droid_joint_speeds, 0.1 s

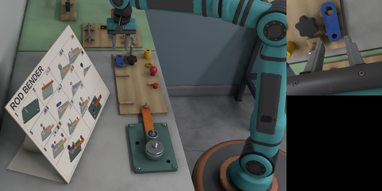R joints 18 7 95 0 78 56, 691 -208 74, 0 0 -100, 96 27 0, 38. Camera 517 1015 899, 4 -75 -66, -99 -12 9

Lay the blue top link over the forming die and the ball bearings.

[0.00, 0.02, 0.12, 0.00, -0.13, 0.09, 0.66]
